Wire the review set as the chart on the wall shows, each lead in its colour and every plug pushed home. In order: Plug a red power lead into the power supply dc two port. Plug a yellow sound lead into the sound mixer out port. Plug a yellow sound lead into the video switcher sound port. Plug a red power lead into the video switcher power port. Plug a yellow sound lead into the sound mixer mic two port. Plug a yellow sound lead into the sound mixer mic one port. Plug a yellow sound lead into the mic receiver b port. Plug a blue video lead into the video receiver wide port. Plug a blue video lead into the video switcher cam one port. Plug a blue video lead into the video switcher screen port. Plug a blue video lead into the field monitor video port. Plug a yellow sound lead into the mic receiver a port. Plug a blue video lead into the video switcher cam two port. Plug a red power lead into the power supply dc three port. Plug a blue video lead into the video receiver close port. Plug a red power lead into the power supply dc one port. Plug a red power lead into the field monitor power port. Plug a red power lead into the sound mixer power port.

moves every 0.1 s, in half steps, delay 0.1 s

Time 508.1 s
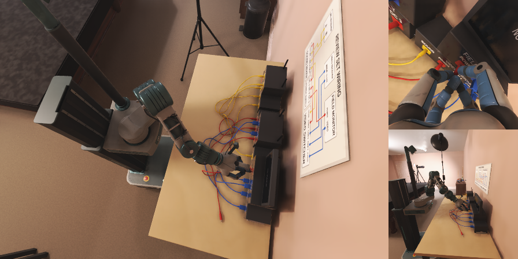C567 R538740294571568484480497402002t500488658i527500657m500510657r509500642e455647341

Rt500508494m500485491
Rt500510494
Rt500512495
hold
hold
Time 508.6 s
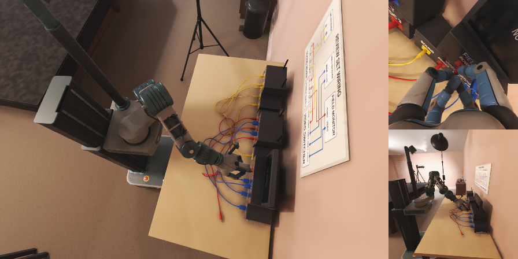C567 R538740294571568483480497402001t500489657i527500657m500509656r509500642e455647340

hold
R507500498
R511500497
R515500498t500501500m500494497
R517498499t500502500m500490495
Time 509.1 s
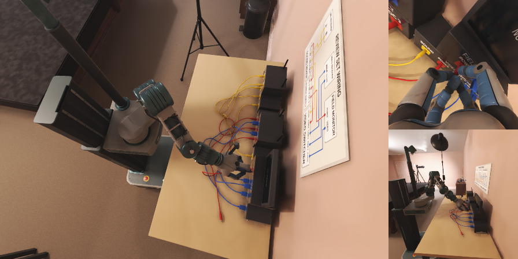C567 R539741294571568484480497402002t500489657i527500657m500510656r509500642e456648340

R519496499t500504500m500488494
R520496497t500506500
R521498494t500508498m500487493
R514502494t500510496
R518502497
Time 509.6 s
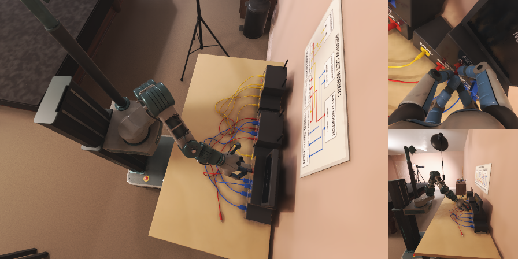C567 R540741294571569484480498402001t500489660i527500657m500509657r509500642e457648340

hold
R519500499
R519498499
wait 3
Rt500492500m500505500
Rt500491499m500507500
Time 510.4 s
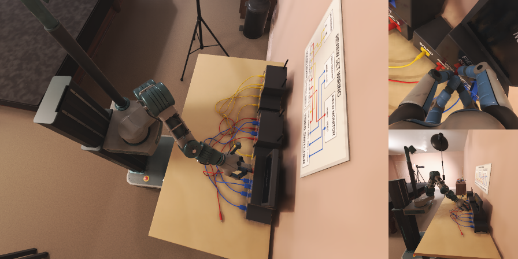C567 R540741294571569484480498402002t500490659i527500657m500510657r509500642e457648340

Rt500491499
Rt500489499m500507500
R504500501t500495501i505500503m500507500
Rt500500501i506500503m500504499
Rt500503501i508500504m500501500
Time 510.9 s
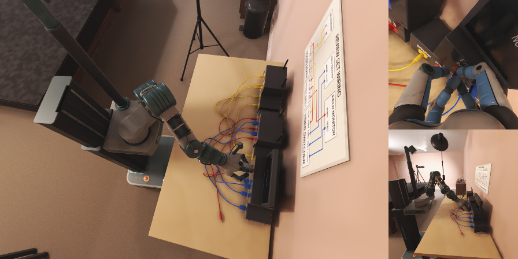C567 R542740294572568483480497402026t500476659i523500656m500521657r508500643e458648340

Ri511500504
Ri513500504
Ri516500504
hold
Ri516500504
Ri516500504
R502498501
R498496501
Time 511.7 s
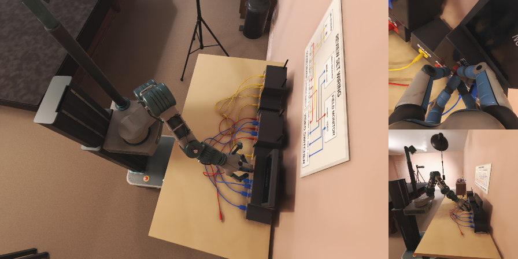C567 R542740294571568483480497402023t500479659i526500657m500521657r508500643e458648340

R491488504502500501500
R482480503501500502500
R472470504503502505500i507500502
R462462501504504509500i497500500
R452456492508508515500t500501499i490500498
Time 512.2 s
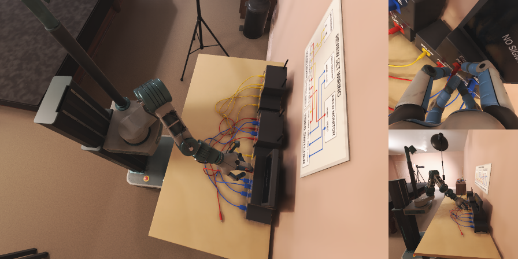C567 R536734295569571484479498402023t500479659i537500660m500521657r508500643e453643344

R448454479511514520500i490500497m500499500
R445460459514524525500t500501499
R442468443516534530500
R445482426520544533500t500500499
R449496412522550533500i499500500m500500501
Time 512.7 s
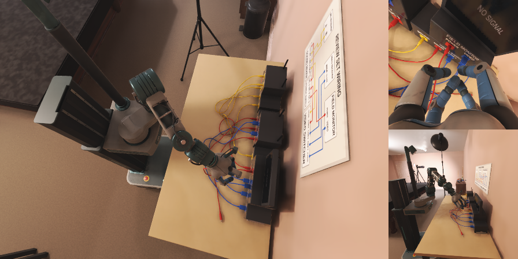C567 R521726283547586480455503411021t500480658i527500658m500520657r508500643e451638347

R456510402524558532500e543528440
R463522398525562530500
R472538402524562526500
R479550408523562521500
R485562423524558519500
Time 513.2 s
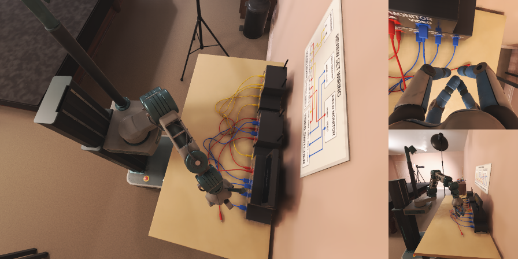C567 R511733259514598485415504448021t500480657i526500658m500520658r508500643e464647326

R491568439523554515500
R497568453518546511500
R498560464514536508500
R500544477511524505500
R500530485508516502500
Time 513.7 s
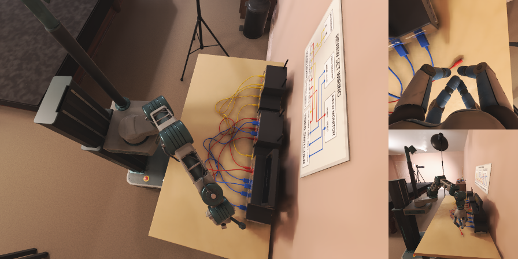C567 R509749247500600499401500484021t500480657i526500658m500520658r508500643e473661306

R500514494
R499504498500502500500
R500500500
hold
Rt500504500i508500499m500496500
hold
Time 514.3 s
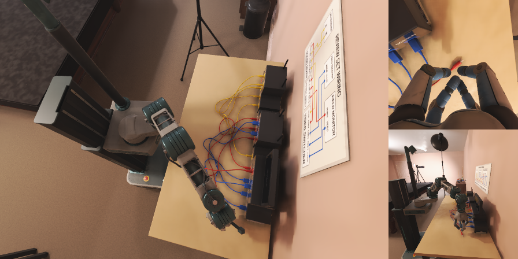C567 R509751246499600500401499487020t500481657i528500657m500519658r508500643e474662304

Ri508500500
Ri510500501
Ri511500501
Ri509500500
hold
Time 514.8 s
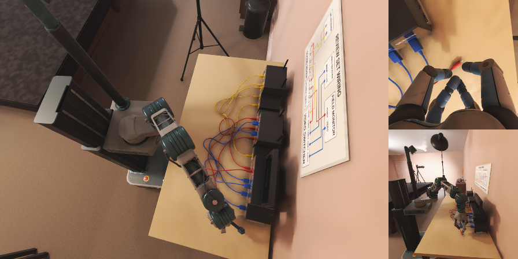C567 R509751246499600500401499487014t500484657i543500658m500516658r508500643e474662304

hold
hold
hold
R501514504501502498500
R500528506501504498500
R500536508
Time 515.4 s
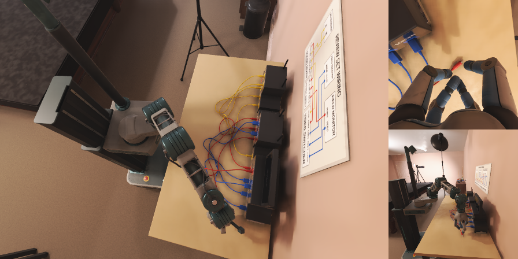C567 R509754247500600501401500488014t500484657i545500657m500516658r508500643e474663304

R500534506500502500500
R501528504
R500520500
R500514500
R500512500
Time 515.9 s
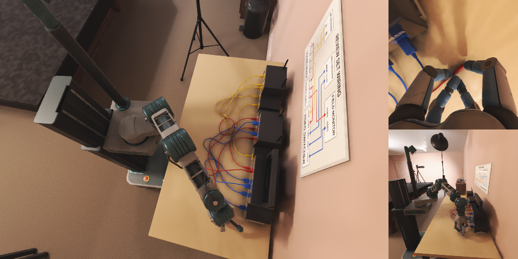C567 R510760248500600501401500489014t500484657i545500657m500516658r508500643e474665303

R501508498
R501506496
hold
Ri501500501
hold
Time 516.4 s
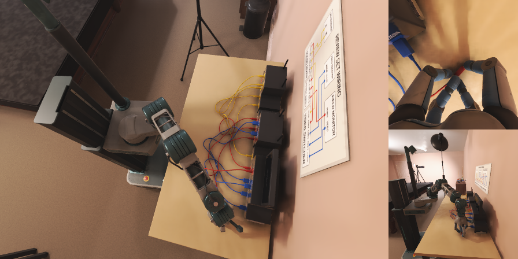C567 R510762247500600501401500489014t500484657i545500657m500516658r508500643e475666302

hold
hold
R500502500i499500500
hold
hold
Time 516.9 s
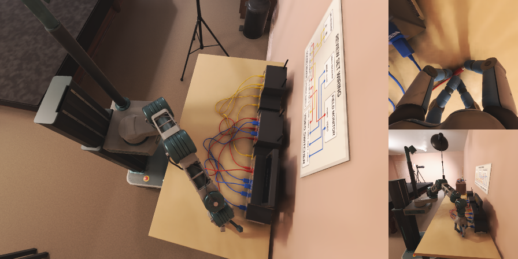C567 R510762247500600501401500489014t500484657i546500658m500516658r508500643e475666302

Ri499500499
hold
hold
hold
R500490500
R499482502500502500500
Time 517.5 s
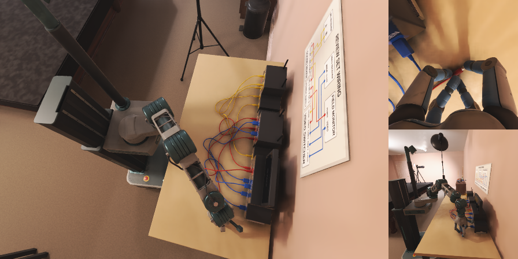C567 R510762247500600501401500489014t500484657i545500657m500516658r508500643e475666302

R500478506500506500500
R502480509500512500500
R504486509500514500500
R502492509502512501500
hold
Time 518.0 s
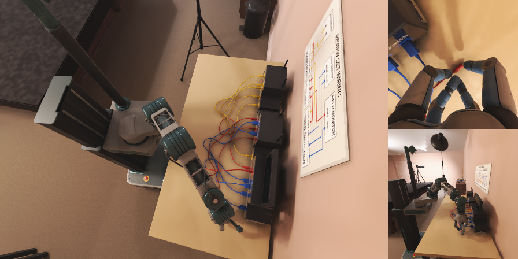C567 R510757249500600501400500499014t500484657i545500657m500516658r508500643e474664304

hold
hold
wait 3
R502504501498500499500
R501510502
R501516504
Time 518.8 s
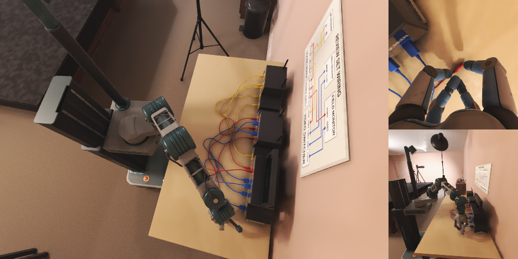C567 R510758250500600500400500499014t500484657i545500657m500516658r508500643e474664305

R499516502
R501514498e502516499
R501510498
R501508498
R501506498
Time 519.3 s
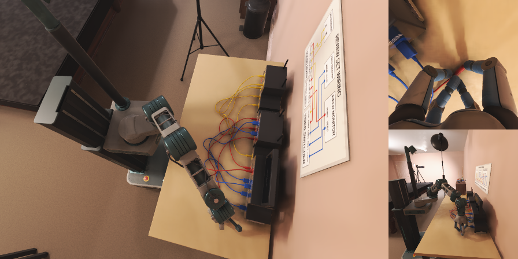C567 R510761250500600500400500499014t500484657i545500657m500516658r508500643e475666305

Ri501500501
R500504500
Ri500500501
hold
Rt500505500m500495499r499500500
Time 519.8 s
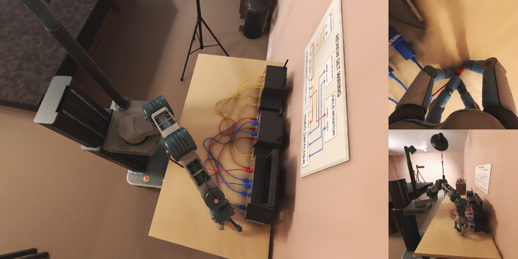C567 R510762249500600500400500499014t500484657i545500658m500516658r508500643e475667304

hold
Rt500505500m500495499r498500501
Rt500503500m500495499
Rt500504500i500500499m500494498r498500502
Rt500505499m500494497
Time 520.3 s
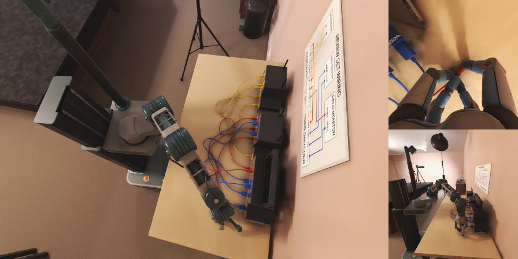C567 R510762249500600500400500499004t500489658i545500658m500511657r507500643e475667304

Rt500506498m500492496
Rt500507497r499500502
Rt500507496
Ri500500501r500500502
hold
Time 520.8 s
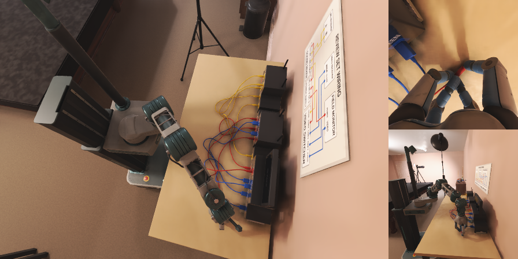C567 R510762249500600500400500499002t500490658i545500657m500511657r508500643e475667304

hold
R500496500
R500490500
R500478500t500500499r499500500
R500466500t500501499
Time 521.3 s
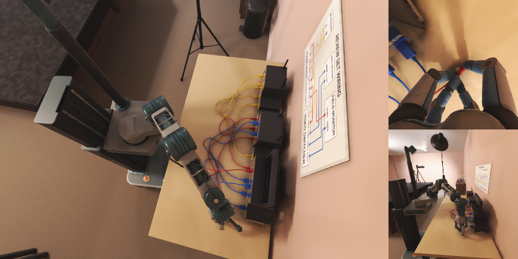C567 R510760249500600500400500499003t500490658i545500658m500511657r508500644e474665305

R500466500t500502498m500492496
R500474500t500504497m500492496r499500500
R500486500t500506497
R500494500t500507497
hold
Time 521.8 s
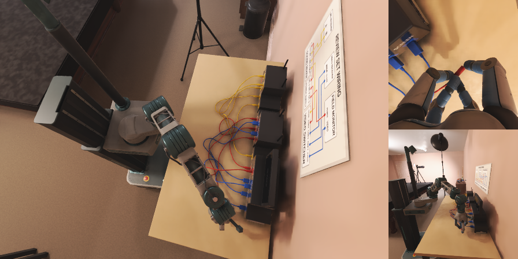C567 R510754250500600500400500499002t500489657i545500658m500510657r508500643e474663306

hold
hold
Rt500501500i494500500m500493496
Rt500502500i495500501m500492496
Rt500503500
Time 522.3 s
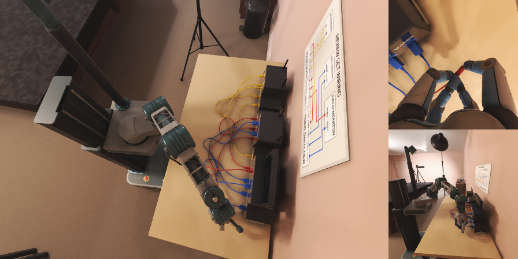C567 R510754249500600500400500499003t500489658i543500658m500510657r508500643e474663306

Rt500505498i496500501
Rt500507496i495500500
Rt500508495i494500500
Rt500508495i492500499
hold
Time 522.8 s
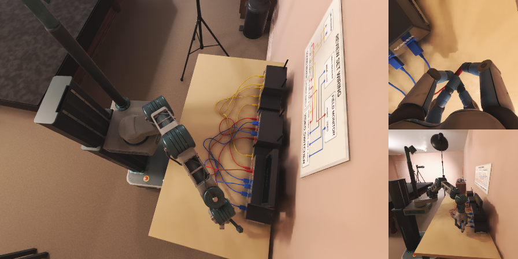C567 R510754249500600500400500499002t500490658i536500659m500510657r508500642e474663306

hold
Rt500501500i494500500
hold
hold
Rt500504498
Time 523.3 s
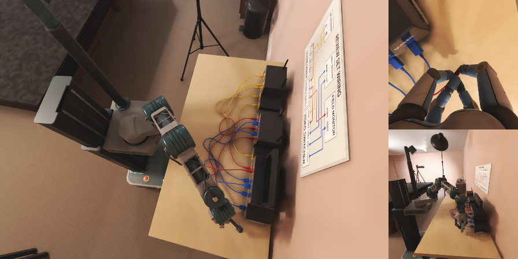C567 R510754249500600500400500499003t500488659i529500659m500510657r508500642e474663306

Rt500506496
Rt500508495i499500499
hold
hold
Rt500501500
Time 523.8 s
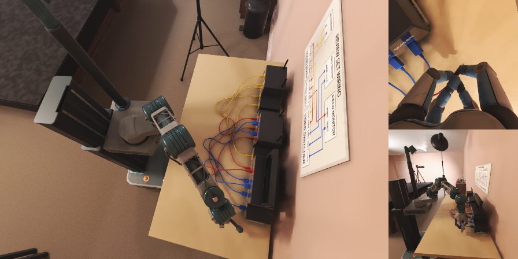C567 R510754249500600500400500499002t500490657i529500658m500510657r508500642e474663306

Rt500502501
Rt500503500
Rt500506499m500492496
Rt500507497
Rt500507496
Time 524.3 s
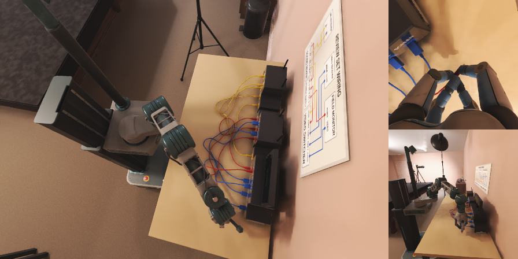C567 R510754249500600500400500499002t500490659i529500658m500510657r508500643e474663306

hold
hold
hold
R489496501500502500500
R474490503498504499500
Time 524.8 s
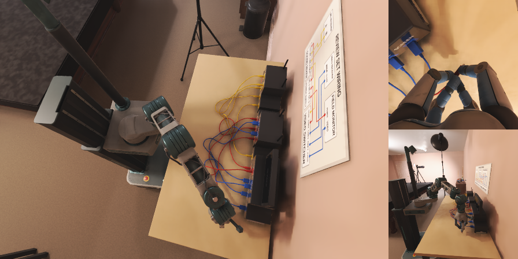C567 R510754249500600500400500500002t500490659i529500658m500510657r508500643e473662306

R455480506498506501500
R437472509498508501500
R421466513496510501500
R411462520496510501500
R406462535
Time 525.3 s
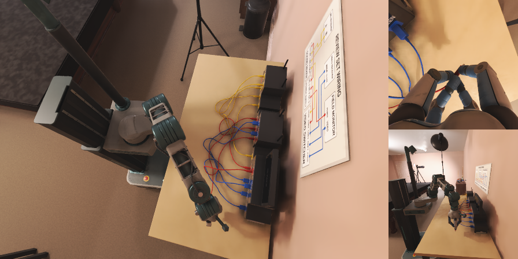C567 R492746252500600497400501507002t500490659i529500658m500510657r508500643e464653314

R407464548499500502500
R409466563499494502500
R411466576500488500500
R420468587502484501500
R433470595501480502500
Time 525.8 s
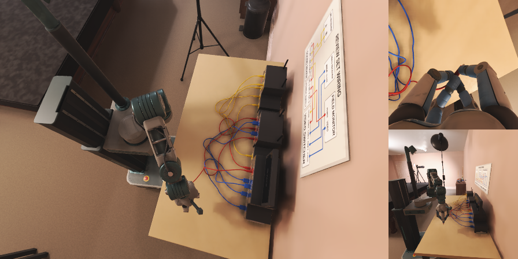C567 R469738269501600495400501500002t500490659i529500658m500510657r508500643e449639333

R453474605501474502500e454470599
R471476614501468502500
R486478621503464503500
R497480624503462503500
R505482626502460501500
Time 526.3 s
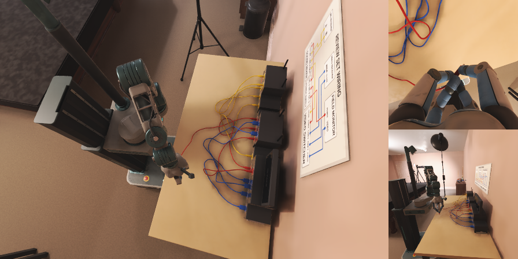C567 R462731299502600496404500472002t500490659i529500658m500510657r508500643e437632361

R506484629502458501500
R511488628502456501500
R517494628502454501500
R521498627502450501500
R526502626502448501500
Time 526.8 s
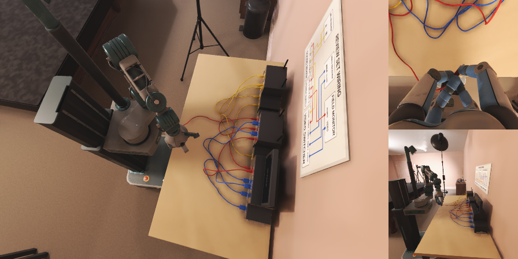C567 R465729333503600496423500436002t500490658i529500658m500510657r508500643e422630383

R528506625502448501500
R528508625500448500500
R529508623501450498500
R531510622501452496500
R536514621502456494500
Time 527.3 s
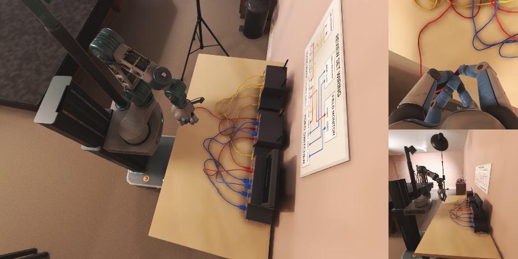C567 R473731365505600497459500409002t500490658i529500658m500510657r508500643e410630387

R540518620502460492500
R545522617501464490500
R547524616501466488500
R547526616501466488500e538510521
R548526614501468488500
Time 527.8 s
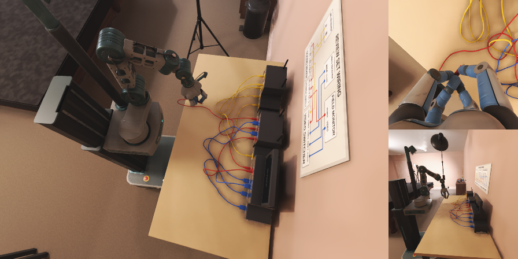C567 R484737396513599500492501400002t500490658i529500658m500510657r508500643e417631389

R551524611500472485500
R559524605501478484500
R565524598501486482500
R571524592500492479500
R579524586502500480500
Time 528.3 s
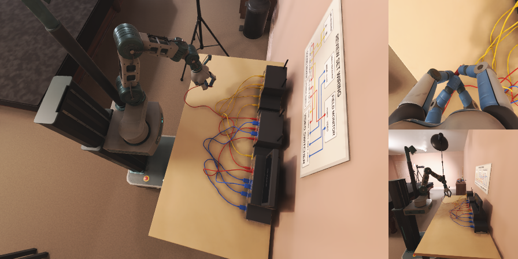C567 R500743423526596502510499400002t500490658i529500658m500510657r508500643e430637400

R585524579502506478500
R588522576503508476500
R588522571503508476500e543552554
R586522561502510478500
R585522545502512480500
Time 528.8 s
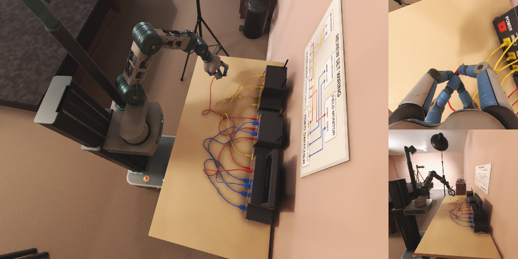C567 R521749443543590501504499400002t500490658i529500658m500510657r508500643e443649414

R586522525501514482500
R587522509501514482500
R586520498501514482500
R585520494501514484500
R578518489500514485500
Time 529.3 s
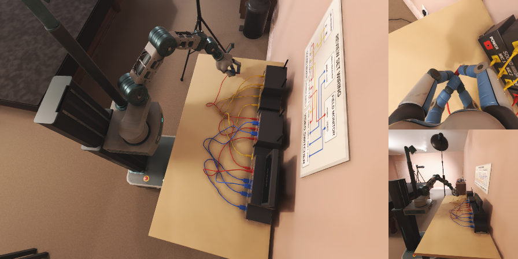C567 R543755447555583495492499400002t500490658i529500658m500510657r508500643e455662421

R568516489500512485500
R548510491501510490500
R533506493500506492500
R518502495
hold
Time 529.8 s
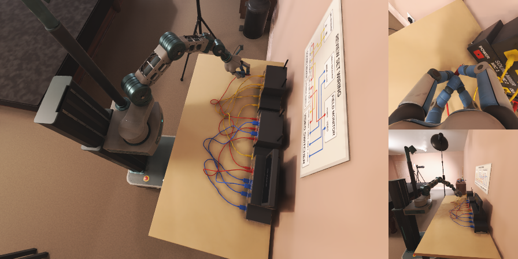C567 R554758446561579491485500401002t500490658i529500658m500510657r508500643e461670423

hold
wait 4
R503500497
R507502496
R513502491
R516502488
